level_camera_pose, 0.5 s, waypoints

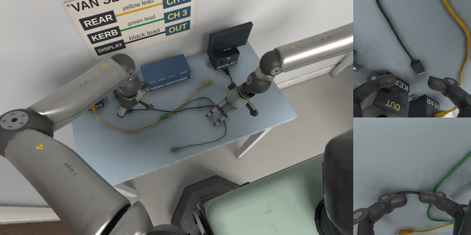R 193 820 416, -26 96 12, -72 -11 -69, 16, tips 0 -16 129, 23 101 131, 0 17 131, -23 101 130. L -210 777 401, -20 97 16, -51 4 -86, 45, tips 0 32 129, 23 -103 129, 0 -31 130, -23 -103 129. Base. Camera 824, -2 91 41, 100 3 0
R548705354474596512428489431016t500500500i500500500m500500500r500500500 L448694350480597516449504414045t500500500i500500500m500500500r500500500 B500500500

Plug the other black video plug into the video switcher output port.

R549706353474596511428489431001t500502500i500502498m500496499r500502499 L448694350480597516449504414046r500501500
